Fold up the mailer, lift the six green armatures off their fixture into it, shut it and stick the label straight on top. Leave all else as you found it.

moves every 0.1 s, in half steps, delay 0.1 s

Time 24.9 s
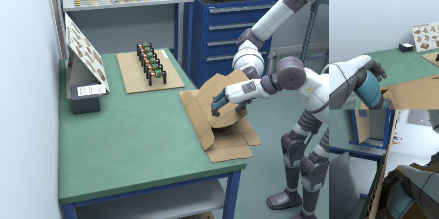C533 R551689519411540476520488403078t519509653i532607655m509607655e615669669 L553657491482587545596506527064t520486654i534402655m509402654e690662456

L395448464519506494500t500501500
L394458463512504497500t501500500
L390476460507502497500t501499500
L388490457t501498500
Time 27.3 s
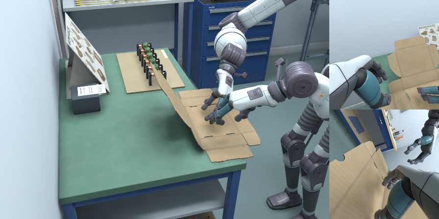C533 R545683523446583487511492401077t521509653i534607655m509607655e588644667 L561658474474591532595518528041t521473653i533411655m509411654e705657450

R479498502509500457500 L587552560485494514500i501500500e613542552
R479498502509500457500 L582550567485494514500i500499500m500499500e610544567
R479500502509500457500 L582548571487494515500e608546580
R478502504509500457500i500499500m500499500 L577546578487494515500e605546593
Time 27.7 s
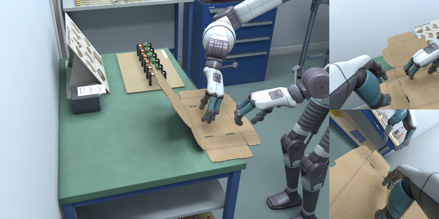C533 R542683524471596493509495401077t521510653i534606655m509607655e580636662 L577667486463591521591530529042t521473653i534411655m509411654e727666462

R479506502509500457500 L570550585486496517500e601548612
R480508500509502460500t500501500i500499500m500499500 L555548591487494518500e587550632
R482514502508502461500 L536550597489494519500e573550649
R488532503507500470500 L521554601489494519500e558548663
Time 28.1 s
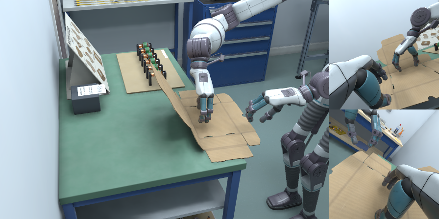C533 R539686525499600498508499400075t521510653i533606655m509606655e577633655 L589676504451587511585544530043t521473653i534410655m509410654e745676487

R492538501 L508550605488496521500
R497538500 L498560595490496520500
L488576578493496520500
R500526503 L484574553497496515500
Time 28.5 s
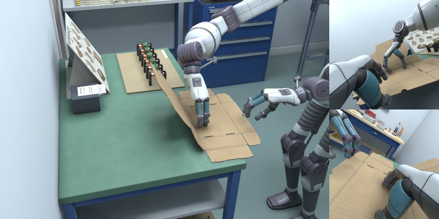C533 R538688525505600499508499400075t521510653i533605655m509605654e577634651 L589687522439579504577557528043t521473653i534410655m509410654e753682520

Rt500501501 L487544525499498509500
R500526503
Rt500502501
hold
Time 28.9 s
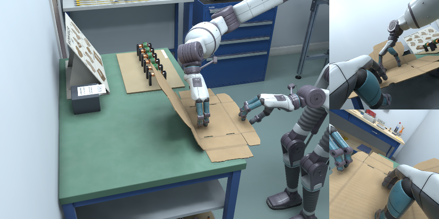C533 R538688524505600500508500400075t521510653i533605655m509604653e577633651 L587693526436577502574561529043t521473653i534410655m509410654e754682528

Rm500501502
Rt501503500i500499500m500500501
Rt501506500i500497500m500498501 L494498498
Rt501509500i500496500m500496500 L492498497
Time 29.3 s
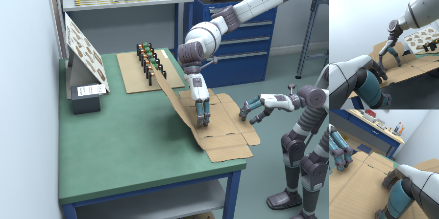C533 R538688524505600500508499400074t521510653i533604655m509604654e577634651 L587693526436577503574561529043t521473653i534410655m509410654e754682528

Rt501508500m500497501
Rt501507500i500499500m500498501
Rt500505500i500501500 L496500499
Rt500504500m500499501
Rt500503500i500502500 L494500498
L473500493
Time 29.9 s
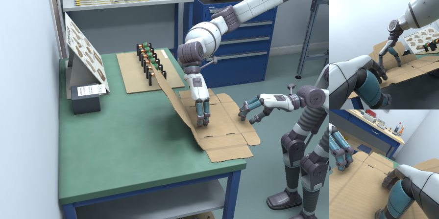C533 R538688524505600500508499400073t521510653i533602655m509605654e577634652 L587693525436577503574561529043t521473653i534410655m509410654e754683528

Rt500503500m500500501 L448498487500502500500
Rt500502500i500501500 L437486484e436520449
L448470487e442514443
L463452490e450510457
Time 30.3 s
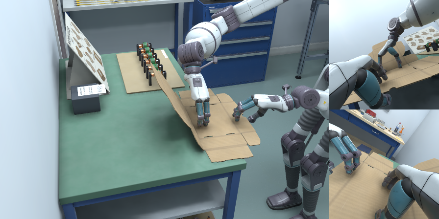C533 R538688524505600500508499400074t521510653i534604655m509604654e577634652 L578691523436577503575561528044t521475653i534410655m509410654e743686520

L467436494e452510468
L459436492t501493500e440512474
L444448489t501491500
L433466486501500506500t502489499
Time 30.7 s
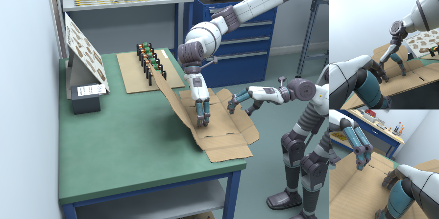C533 R538688524504600500508500400074t521510653i534604655m508605654e577634651 L572680522436577503575560528051t520482654i534410655m509410654e733688514

L426484483499498512500t503486499e437510494
L433506486497496515500t503484498e455508507
L444516489498496513500t504483498e467506508
L465522494499498509500t503485498e484504508
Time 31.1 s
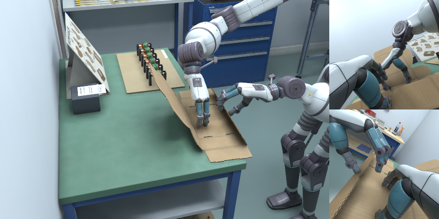C533 R538688524504600499508499400074t521510653i534604655m508605654e577634652 L559677519432573501570565528044t521474653i534410655m509410654e723689514

hold
hold
Lt503495500i500499500m500499500
L506500502501500498500t503500500i500497500m500497500
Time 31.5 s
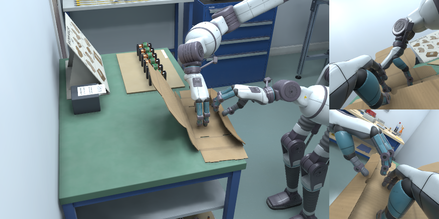C533 R538688525504600500508499400074t518510653i534604655m508604654e577634652 L558678519430572501569567528038t521469652i534410655m509410654e722689513

L530486507502502494500t503499500i500499500m500499500
L542484503503504485500t502505501i500497500m500497500
L542490493504506474500t501505501i500501500m500501500
L526502484503508465500t500509501i500498500m500497500
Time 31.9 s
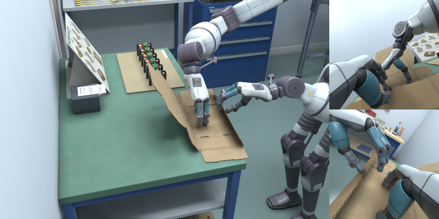C533 R538688525504600500508499400074t518510653i534604655m509604653e577634652 L564676520436577503574561528042t524470653i534408655m509408654e725687505

L510512483501508461500t499512500i500495500m500494500
L499524484498506459500t499512500i500494500
L493534490495506459500t498506500
L487538493494506461500t499501500
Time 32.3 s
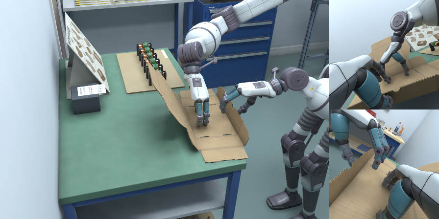C533 R538688524504600500508499400074t518510653i534604655m509603653e577634652 L567679517458590505588540524060t523483653i534403655m509402654e714684491

L482538494492504463500t499499500
L478536496491502461500
L476536500490502463500
L480536500494502471500e434492492
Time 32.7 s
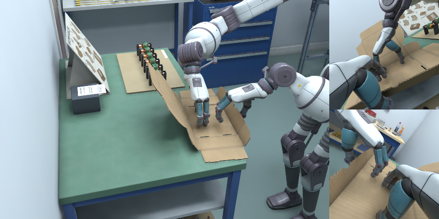C533 R538688524504600500508499400074t518510653i534604655m509603653e577634652 L565687516482598500596518520060t522483653i534402655m509402654e698683488

R504524505i500499500m500500501 L488536499498500482500e466496495
R503498512500504497500t503506501i500497500m500498501 L497526498
R504464525498508499500t503510501i500495500m500495501
R501448553498514503500t503516499i500492499m501491499 L500524497i500499501
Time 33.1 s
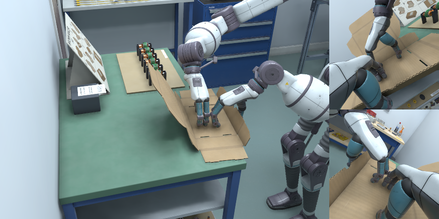C533 R539688526505600500507499400069t520514653i534602655m508603654e577634655 L564690516490600498598510520060t522483653i534402654m509402654e695682487

R499452580496518505500t502517498i499491499m500490498 Lm500500501
R502478603498522503500t500496500i500501500m500501500 Li500498501
R500490609496524502500t499494501i500501501m500502502 Lm500498502
R498496602496528502500i501500501m500501502e539488610
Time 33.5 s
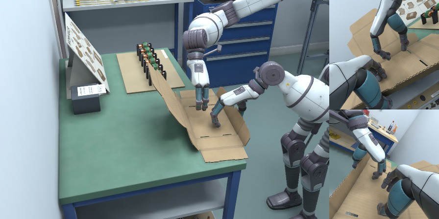C533 R539679542501600497494498400053t522523653i533597654m509596654e582631675 L564690516490599498597511520060t522483653i534403655m509402654e695682487

R494502594496532499500t499500500i500499500m500499500 Li499497501
R493506581498536496500t500503500i500497500m500496500 Li499497500
R493508571498536496500t500504500m500498500
R492506563498536496500t500501500i500499500m500499500 Li500496500m500498501
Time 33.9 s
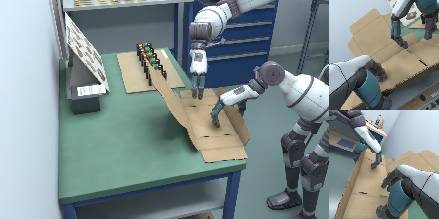C533 R539679560501600495471495404052t521522653i533595655m509594655e590630693 L564690516490599498598511520060t522483653i533403655m509402654e695682487

R492508559498536496500t500502500i500497500m500497500
R494506540498526496500t500506499i500496499m500496499 Lm500497502
R496504516t501517497i499491499m500491498
Rt500501500i500498500m500499500 Li500496501
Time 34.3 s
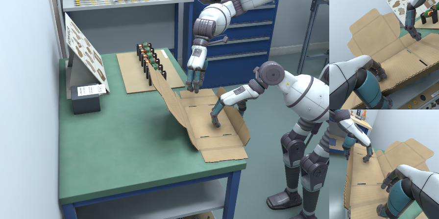C533 R538679570502600492452494412043t521527653i533591654m509591654e595629701 L564690516490599498598510519060t522483653i533402654m509402654e695682487

hold
hold
R498504499 Lm500497502
hold
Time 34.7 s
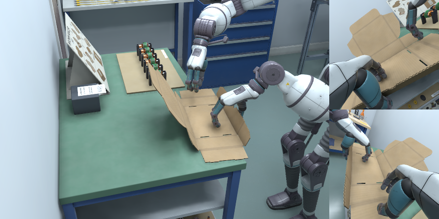C533 R538679570502600492452494412043t521527653i533589654m509590654e595629701 L564690516490599498598511519060t522483653i533403655m509402654e695682487

R496508499t500499500 Lm500497502
Li500495500
hold
R497504498 Lm500496502
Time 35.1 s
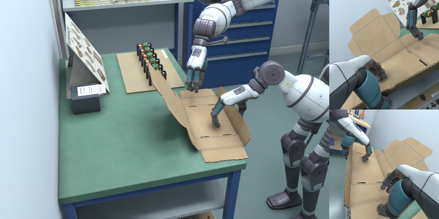C533 R538680571502600493452494412044t521526653i533589654m509590654e595630701 L564690516490599498598511519061t522483653i533401655m509402654e695682487

hold
Li501499500
R494502505500502500500t500502500i500498500m500498500 Li501500500
R482504524497506500500t500503500i500499500m500499500
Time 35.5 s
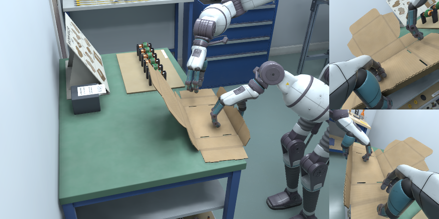C533 R538680571501600492452494412043t521526653i533589655m509590654e595630701 L564690516490599497598511520062t522483653i534399655m509402654e695682487

R471504541494510501500t501500500 Li500501500
R463506548493510500500t500502500i500497500m500497500 Li500502500m500495503
R461508541494508498500t500504500i500495500m500495500 Lt500499500
R456510530495506496500 Li500503500m500494503
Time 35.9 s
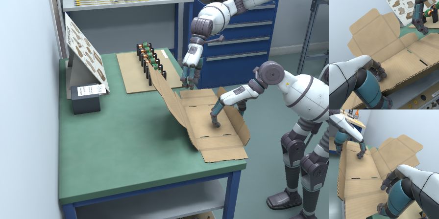C533 R532680579501599488447491416037t521529653i533586655m509586654e599628707 L564690516490599497597511520062t522483653i534399655m509403654e695682487

R446508517495504494500t500504500i500496500m500495500e491490499 L500524497503500492500
R423512508494502491500t500504500 Li500504500
R408520498497500488500t500506499i500497499m500497499
R412538478498502482500t500499500i501500500m501500500 Lt499499500i500504500m499494503
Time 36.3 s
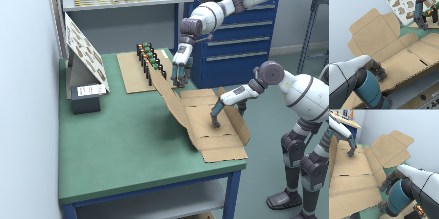C533 R518682582506599485445491417027t522534653i533581654m509581654e595627702 L564690516490599497597510520061t522482653i534400655m509402654e694682487

R433544456503504475500t500501500i500498500m500498500 Li500505500
R464530437507504470500t500502500i500500501m500499500 Lm499493503
R498508434504506474500t501511498i499496499m500495499
R539496459498508486500t500500501i500499500m500499500 Lm500492503
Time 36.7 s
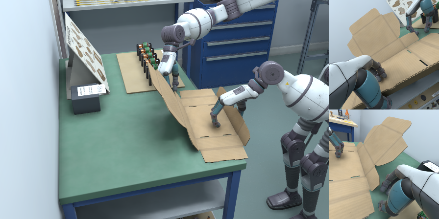C533 R511687571525596486442503419021t522538652i533580654m509579654e586630685 L563690516490599497597511520059t521482653i534401655m509404654e695682487

R569494490489508502500t500501500i500498500m500499500e533508551 Li500505499
R573484505478502516500t500507498i500495499m500496499 Lm499491503
R566478501474494523500t500499500i501500500m500501500 Lt501500500m499490503
R554478490477484528500m500502501
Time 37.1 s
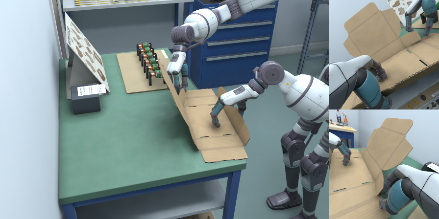C533 R524684570517595475441489420014t522543652i533577654m509576653e594632697 L564690516490599497598510520059t521482653i534404654m509402654e695682487

R546480477483478530500i500503501 Li499501500
R539488466489474532500
R531492461494474533500 Li499500501m500491503
R520496458499474532500 Li500500501
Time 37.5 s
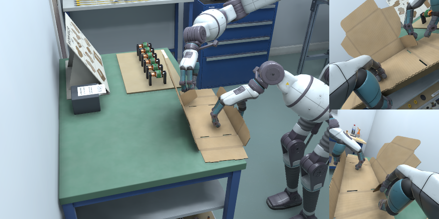C533 R532681564501595468459471413022t522538653i533579655m509579654e599634701 L564690516490599497598510519059t522482653i533404654m509402654e694682487

R513500455503472530500
R506504455507470527500 Li500499500m501491503
R503506455510470527500
R500506456514470525500 Li500498500
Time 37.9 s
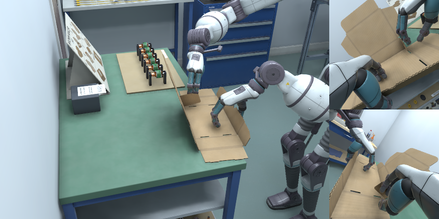C533 R534680556487595471483469406021t522538653i533579655m509579654e595635695 L564690516490599497598510520059t522482653i534404654m509402654e695682487

R498506454517472524500
R493508451521472522500 Li500498501
R489512450525474520500
R480516449529478518500 Li500497501
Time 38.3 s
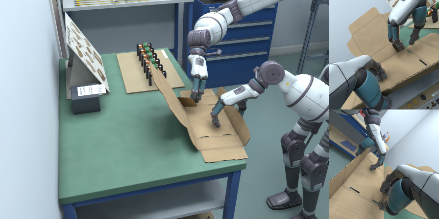C533 R533682547476595480506481402022t522537653i533579655m509579654e588634685 L564690516490599497598510520059t522482653i534403655m509401655e695682487

R477516456528484515500 Li500497500
R483512473519490508500 Lm500492502
R494504495504498501500t500498500m500502500
R509494519487506491500e517500534 Li500497500
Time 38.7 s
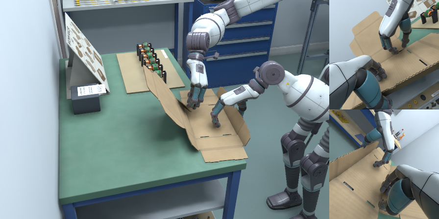C533 R530683542471595490515494401022t522537653i533579655m509579654e582632676 L564690516490599497598510519059t522482653i534403655m509402654e695682487

R516488536476514482500t500498500i500502500m500503500 Li500496500
R511484550473520476500 Lm500492503
R507490555478524472500t500498500i500503500m500503500
R500492562485528472500m500501500
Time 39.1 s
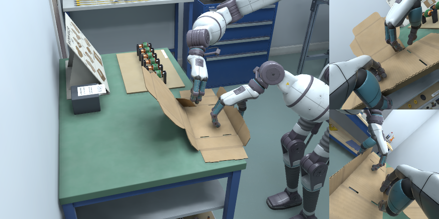C533 R534680551482596478501478402027t521535653i533582655m509582654e589633688 L564690516490599497598510520061t522482653i534400655m509401654e695682487

R495496565491530471500t500497500i500502500m500502500
R489498571494532471500i500502500 Li500501500
R484500563496528475500 Li500502500
R488502538498518486500
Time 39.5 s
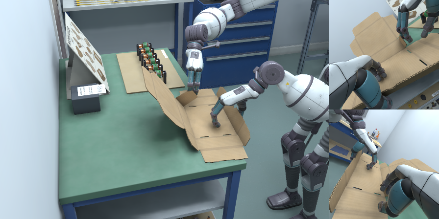C533 R533679564495597475476475406032t521532653i533584655m509584654e595631699 L564690516490599497598510520061t522482653i534400655m509402654e695682487

R495504511 Li500502500
Lt499501500i500502500
Li500503500
Lm500491503
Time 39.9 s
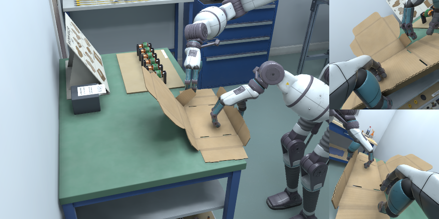C533 R533679566496597475473475407032t521532653i533584655m509584654e596631701 L564690516490599497598510520061t521483653i534400655m509402654e695682487

Li500503500
R497502498
R495502496 Lt500499500i500503500
Li500504500
hold
